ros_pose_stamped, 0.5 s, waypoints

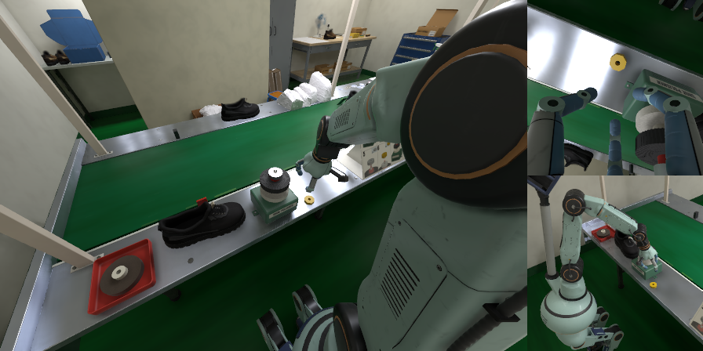R 361 -205 147, 26 -12 -96, 20 98 -7, 59, tips 0 -38 147, 32 19 146, -32 19 147. Base. Camera 51 170 618, 62 -35 -70, -50 -87 0
pose: {position: {x: 0.3613, y: -0.2048, z: 0.1469}, orientation: {x: 0.097, y: 0.985, z: -0.047, w: 0.137}}
gripper: {position: 0.0592}
thumb: {thumb_x: 0.0000, thumb_y: -0.0376, thumb_z: 0.1468}
index: {index_x: 0.0325, index_y: 0.0189, index_z: 0.1465}
middle: {middle_x: -0.0325, middle_y: 0.0188, middle_z: 0.1468}
base: {forward: 0.0000, left: 0.0000, turn_left: 0.000}

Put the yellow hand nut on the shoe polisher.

pose: {position: {x: 0.3492, y: -0.2284, z: 0.0531}, orientation: {x: 0.011, y: 1.000, z: -0.001, w: 0.007}}
gripper: {position: 0.0595}
thumb: {thumb_x: 0.0000, thumb_y: -0.0382, thumb_z: 0.1468}
index: {index_x: 0.0324, index_y: 0.0188, index_z: 0.1464}
middle: {middle_x: -0.0328, middle_y: 0.0189, middle_z: 0.1468}
base: {forward: 0.0000, left: -0.0002, turn_left: 0.000}
